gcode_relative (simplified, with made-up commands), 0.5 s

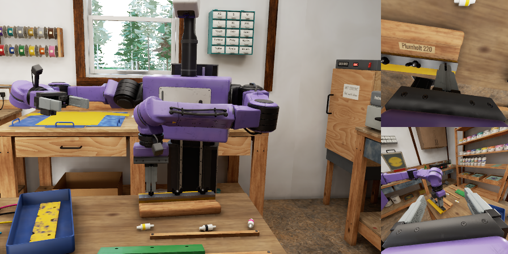R 480 -266 274, 32 95 -7, 95 -31 5, 94. L 506 -22 56, 0 0 -100, 28 -96 0, 3. Camera 1385 232 413, -97 -16 -20, -17 99 2

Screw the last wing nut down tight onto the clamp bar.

T2 G91 G1 X0.0 Y-0.1 Z0.0 A0.0 B0.0 C-60.1 S0.0
